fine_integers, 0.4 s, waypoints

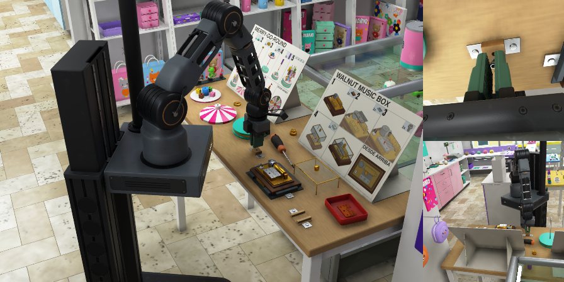R 323 294 45, 0 0 -100, 54 -84 0, 8. Base. Camera 400 -1330 1027, -13 85 -51, 99 13 -3
32264,29390,4508,30107,8917,-22,773,0,0,0

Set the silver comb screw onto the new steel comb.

32762,27631,9189,28229,13725,-85,0,72,-1,0
